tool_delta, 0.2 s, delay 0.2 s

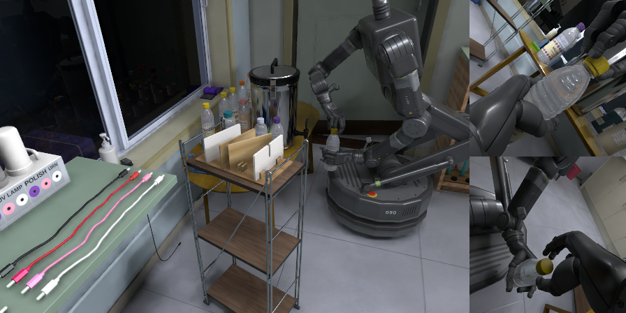R 439 731 1449, 0 100 0, 55 0 -84, 42, tips 15 18 124, 24 75 125, 6 75 126, -10 41 66, -21 40 59. L 413 848 1477, -67 -5 74, 74 3 67, 29, tips 16 -22 125, 24 -77 128, 4 -56 119, -14 -56 118, -29 -91 108. Base. Camera 1278, -3 51 86, 100 6 0

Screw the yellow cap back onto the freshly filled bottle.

R500500500500500500497t500503500i500497500m500497500r500500500l500500500 L500500501500500500486t501493499i500503500m500501500r500502499l502501501
